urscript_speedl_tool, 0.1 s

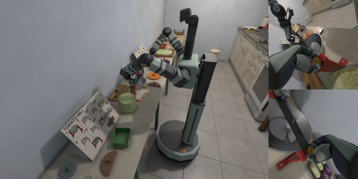R 29 687 1277, -1 100 0, -100 -1 6, 21, tips 13 22 104, 20 56 105, 5 55 104, -8 36 47. L -53 686 1062, -1 100 0, -52 0 -85, 21, tips 14 -22 104, 20 -56 105, 5 -55 105, -8 -36 47. Base. Camera 1629, -3 57 82, 100 5 0

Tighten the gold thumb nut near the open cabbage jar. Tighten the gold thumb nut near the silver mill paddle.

speedl(in_tool([-0.002, 0.000, -0.004, 0.01, -0.01, 1.95]), a=5) # right
rq_move(235) # right
set_thumb([0.000, 0.000, 0.000]) # right
set_index([0.000, 0.000, 0.000]) # right
set_middle([0.000, 0.000, 0.000]) # right
set_ring([0.000, 0.000, 0.000]) # right
speedl(in_tool([0.000, 0.000, 0.000, 0.01, 0.02, 1.93]), a=5) # left
rq_move(234) # left
set_thumb([0.000, 0.000, 0.000]) # left
set_index([0.000, 0.000, 0.000]) # left
set_middle([0.000, 0.000, 0.000]) # left
set_ring([0.000, 0.000, 0.000]) # left
set_base([0.000, 0.000, 0.00])
